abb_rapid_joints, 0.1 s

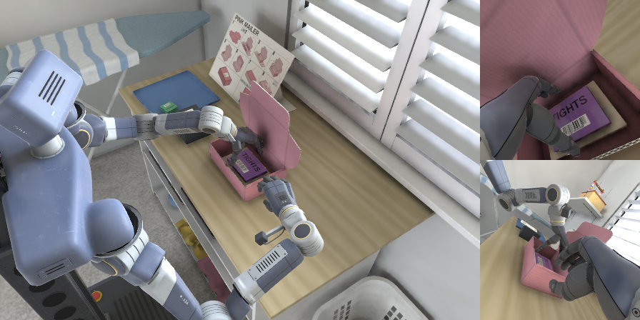R joints 52 49 -51 79 112 -82 -68, 506 -149 888, 12 63 -76, 14 75 64, 25, tips 15 27 124, 21 67 125, 4 67 125, -12 68 122, -27 70 109. L joints 18 60 -61 89 25 -90 48, 576 61 833, 2 0 -100, -100 0 -2, 96, tips 15 12 123, 21 -102 126, 4 -106 125, -13 -107 121, -28 -105 101. Torso joints 444. Base. Camera 86 -719 1773, 35 60 -72, 86 -52 -1
T_ROB_R: MoveAbsJ [52.2,49.0,-51.4,79.3,112.1,-82.3,-67.5], vmax, fine, tool0;
T_ROB_R: g_MoveTo 25.2;
T_ROB_R: Set_thumb [14.7,26.9,124.4];
T_ROB_R: Set_index [21.0,66.7,125.2];
T_ROB_R: Set_middle [3.9,67.4,125.0];
T_ROB_R: Set_ring [-12.1,67.9,121.7];
T_ROB_R: Set_little [-27.0,69.5,109.4];
T_ROB_L: MoveAbsJ [18.3,59.8,-60.8,89.1,25.3,-90.2,48.2], vmax, fine, tool0;
T_ROB_L: g_MoveTo 96.0;
T_ROB_L: Set_thumb [14.8,12.3,123.0];
T_ROB_L: Set_index [20.5,-101.5,125.5];
T_ROB_L: Set_middle [4.1,-106.4,124.9];
T_ROB_L: Set_ring [-12.6,-107.4,121.0];
T_ROB_L: Set_little [-28.2,-105.3,101.4];
Set_torso [443.6];
Set_base [0.0,0.0,0.0];

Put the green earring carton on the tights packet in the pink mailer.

T_ROB_R: MoveAbsJ [52.2,49.1,-51.4,79.4,112.1,-82.2,-67.4], vmax, fine, tool0;
T_ROB_R: g_MoveTo 25.6;
T_ROB_R: Set_thumb [15.0,26.7,124.2];
T_ROB_R: Set_index [21.0,66.9,125.3];
T_ROB_R: Set_middle [3.9,67.6,125.1];
T_ROB_R: Set_ring [-12.1,67.8,121.7];
T_ROB_R: Set_little [-27.1,69.3,109.4];
T_ROB_L: MoveAbsJ [20.9,63.1,-58.4,92.1,29.2,-94.6,46.6], vmax, fine, tool0;
T_ROB_L: g_MoveTo 79.8;
T_ROB_L: Set_thumb [14.8,0.4,124.6];
T_ROB_L: Set_index [20.6,-92.7,125.8];
T_ROB_L: Set_middle [4.1,-96.2,125.6];
T_ROB_L: Set_ring [-12.7,-96.3,121.8];
T_ROB_L: Set_little [-28.2,-98.6,106.1];
Set_base [-0.1,-0.1,0.0];
